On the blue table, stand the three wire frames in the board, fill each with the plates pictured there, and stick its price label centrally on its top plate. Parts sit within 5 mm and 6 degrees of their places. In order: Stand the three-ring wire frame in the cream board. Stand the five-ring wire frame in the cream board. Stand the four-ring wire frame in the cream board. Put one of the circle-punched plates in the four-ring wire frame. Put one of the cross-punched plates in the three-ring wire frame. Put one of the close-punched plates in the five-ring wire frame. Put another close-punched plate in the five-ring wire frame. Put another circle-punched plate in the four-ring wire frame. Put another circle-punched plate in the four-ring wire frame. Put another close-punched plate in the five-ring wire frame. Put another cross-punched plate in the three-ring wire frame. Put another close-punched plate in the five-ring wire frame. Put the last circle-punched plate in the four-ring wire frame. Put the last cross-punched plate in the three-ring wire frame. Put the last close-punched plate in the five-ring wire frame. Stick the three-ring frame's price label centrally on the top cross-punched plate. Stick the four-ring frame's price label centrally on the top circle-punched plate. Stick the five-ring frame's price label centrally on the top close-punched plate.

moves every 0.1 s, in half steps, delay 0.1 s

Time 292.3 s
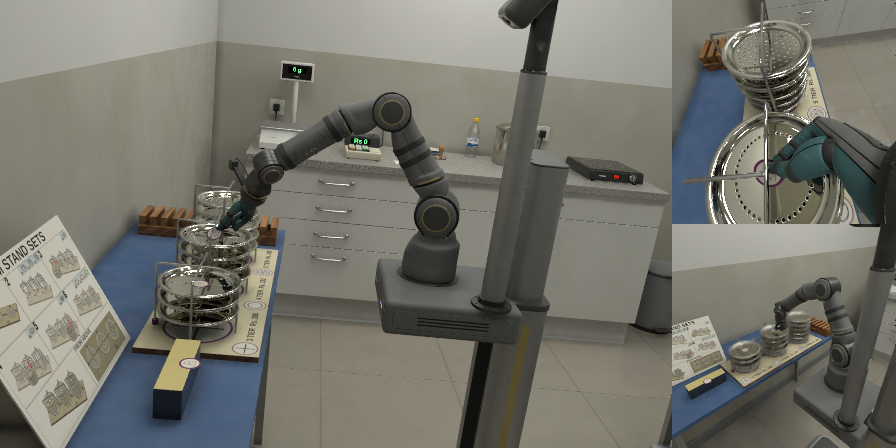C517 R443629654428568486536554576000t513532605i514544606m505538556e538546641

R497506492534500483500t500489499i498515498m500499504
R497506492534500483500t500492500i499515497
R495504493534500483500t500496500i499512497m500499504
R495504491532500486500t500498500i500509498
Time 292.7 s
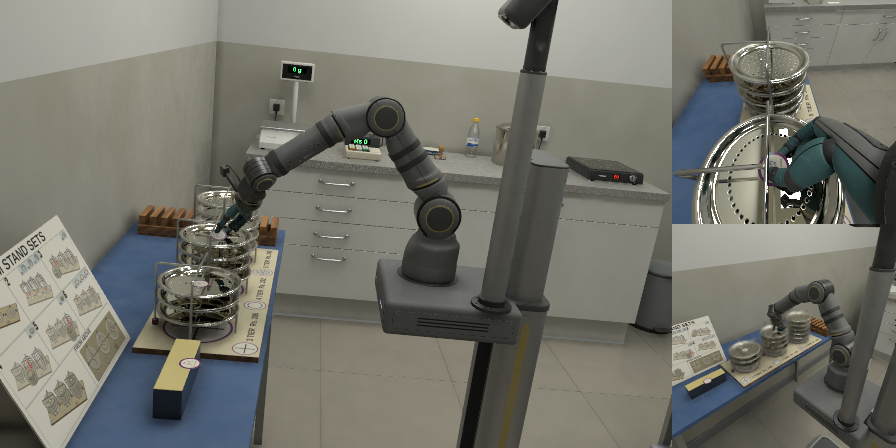C517 R443631653434575499540536584011t513523604i513558604m505537559e533548636

R497502492525500489500i500505499m500500502
Ri500502500
R500500500i500499501
Ri500497502m500500501
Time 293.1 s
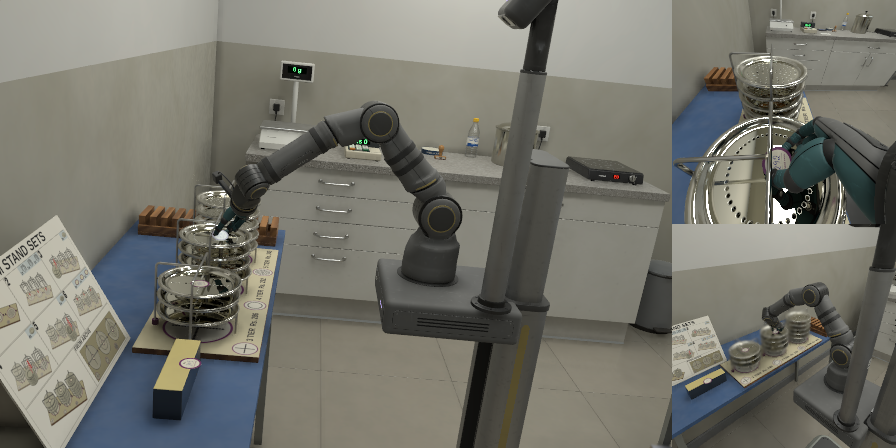C517 R443631652439579509542522588015t513522604i512564602m505536562e530551633

Ri500496502
Ri500496502
Ri500496501
Ri500496501
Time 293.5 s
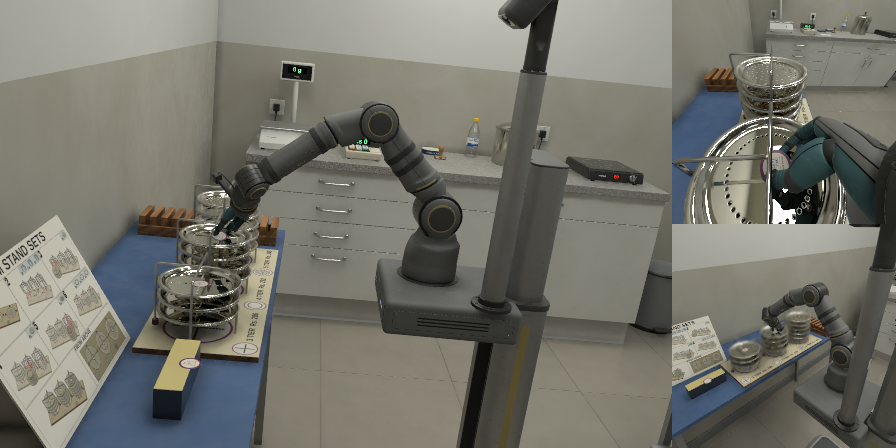C517 R443631652439579509542522588013t513522604i513560605m505536562e530551633

hold
R498500502500498500500i500497500
R496500502502488500500
R495502505504478498500
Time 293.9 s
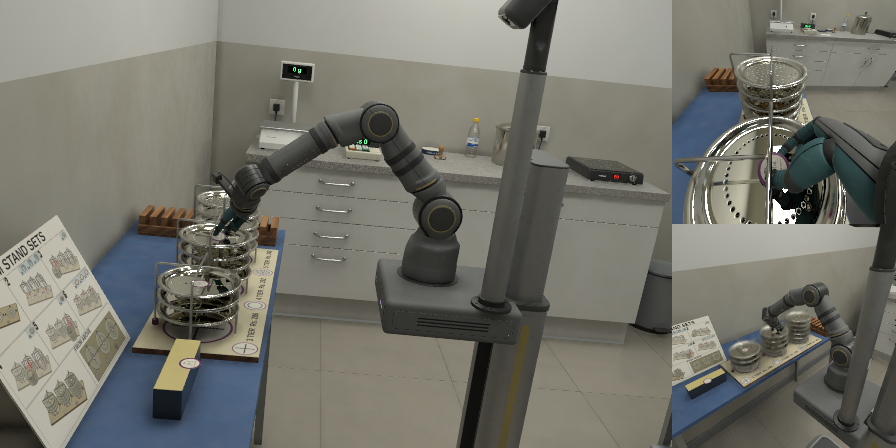C517 R443631652439579509541522588012t513522604i513556606m505536562e530551633

R495500505504468498500
R493500505502466500500
R495500505500474500500i500501500
hold
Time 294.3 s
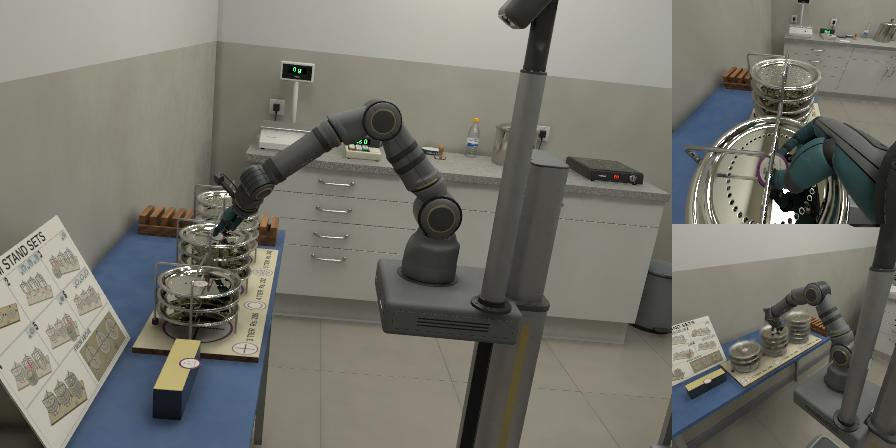C517 R442632653439579501526520594011t513522604i513555605m505536562e531550634

hold
Ri500501500
hold
hold
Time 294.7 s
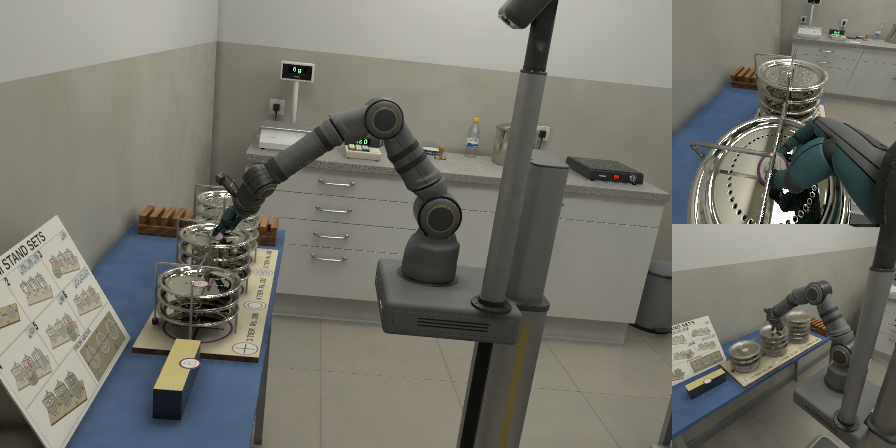C517 R441632653439579498523520595012t513522604i513556605m505536562e532549635

R500502500514500496500
R500504498526500495500
R499504496535500491500
R497504494533500494500i499501500
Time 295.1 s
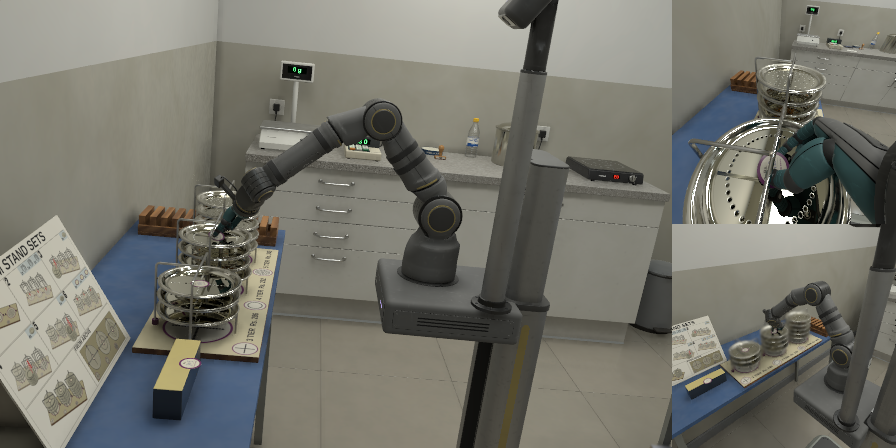C517 R442632653440580504523512597012t513522604i513556605m505536562e531550634

R498504498526500495500
R498504500518500496500
R501504506514500496500
R499504508512500496500t498496501i500504500
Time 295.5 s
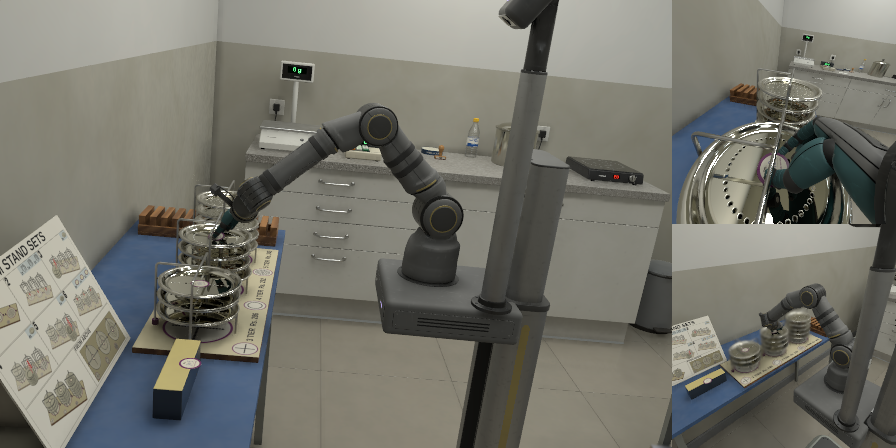C517 R442632653443580515523498597013t514522604i512558605m505536562e529552630

R501502506510500499500t498495501
R499504504510500499500t498495500
R498506502t498496500
Rt497496500
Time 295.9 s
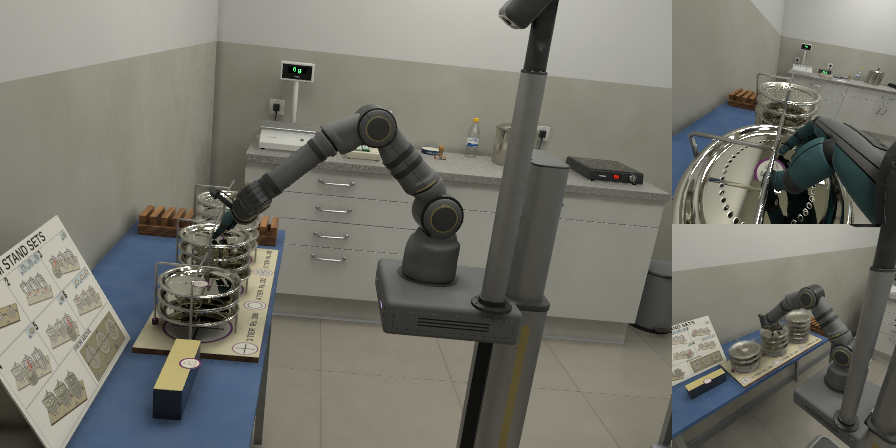C517 R442632653443580520523492597018t514518605i512561605m505536562e528553629

hold
hold
R500500502
R502492502t496496500
R508484501
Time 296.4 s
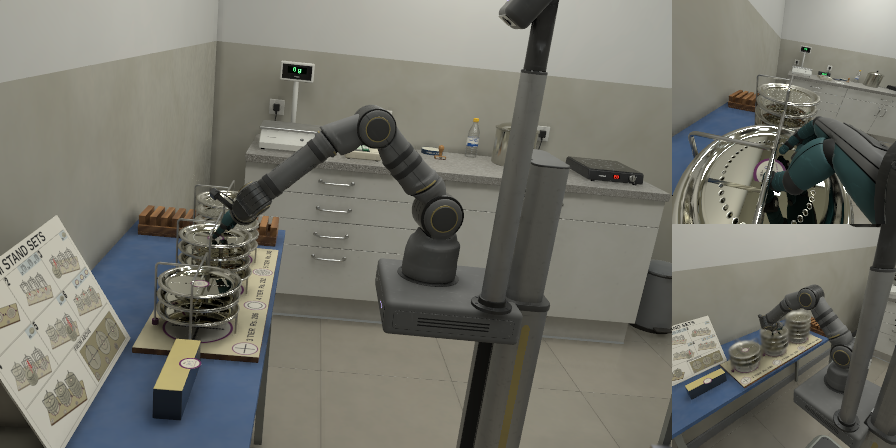C517 R442632654443580520523491597019t514518604i512561605m505536562e527553629

R518474500t496497500
R534464502t499500500
R544460498498502500500t501503500i500496500
R544468482492514501500t502506500i500494500
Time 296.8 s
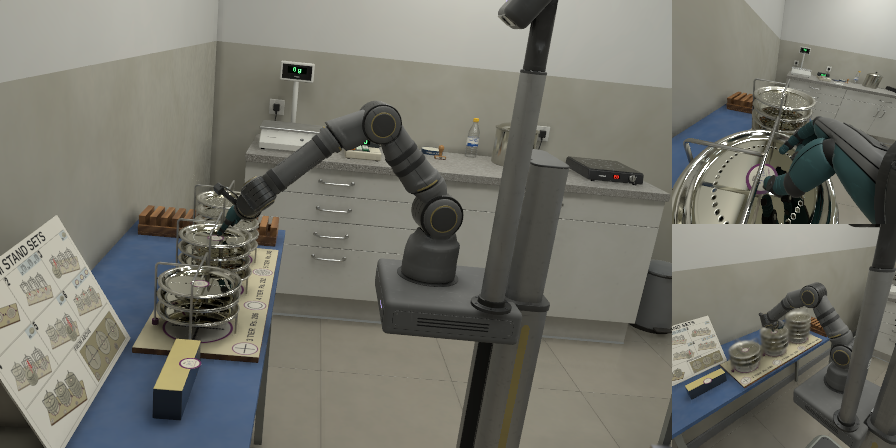C517 R445628653443580520523491597021t510515604i512561605m505536562e530551629

R535478459484526504500i500494500
R525488430477534507500t501505500
R520492407469532510500t501504500
R515494385465524513500t501501499i501497499
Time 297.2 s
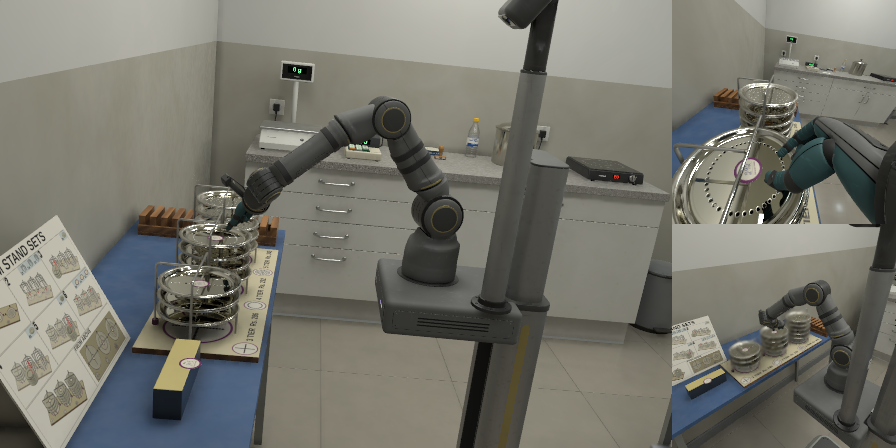C517 R451624647444580521535500594012t512521605i512555606m505536562e535548629

R511496369462514515500t501505499i501493498m500500499
R508498360460506517500t500501500i500499500m500501500
R506500358460502517500t500504500i500497500m500500499
R504504358460500517500t501507498i501494498m500500497
